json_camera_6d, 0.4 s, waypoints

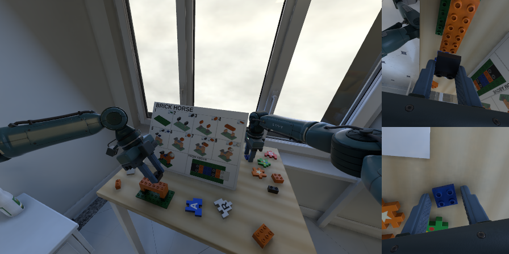R 291 146 642, 1 88 48, 4 -48 88, 46. L -109 152 407, 48 84 27, 33 -45 83, 31. Base. Camera 448, 0 -88 -48
{"right": {"position": [0.291, 0.146, 0.642], "rotation": [-0.999, -0.010, 0.039, 0.039, -0.480, 0.876], "gripper": 0.046}, "left": {"position": [-0.109, 0.152, 0.407], "rotation": [-0.816, 0.311, 0.487, 0.325, -0.450, 0.832], "gripper": 0.031}, "base": [0.000, 0.000, 0.000]}

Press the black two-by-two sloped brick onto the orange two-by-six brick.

{"right": {"position": [0.291, 0.146, 0.642], "rotation": [-0.999, -0.010, 0.039, 0.039, -0.480, 0.876], "gripper": 0.046}, "left": {"position": [-0.170, 0.150, 0.433], "rotation": [-0.819, 0.305, 0.487, 0.333, -0.439, 0.835], "gripper": 0.000}, "base": [0.000, 0.000, 0.000]}
